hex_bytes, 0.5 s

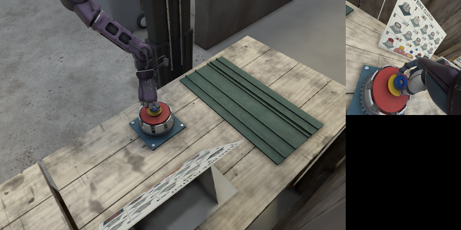R -106 669 579, 0 100 1, 12 1 -99, 11, tips -1 22 105, 26 54 106, 5 38 59, -9 34 52, -18 33 47. Base. Camera 792, -4 78 62, 100 5 0

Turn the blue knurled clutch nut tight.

800800800800800800F5985F8017D77B281A802800800800800800800800800800800800800
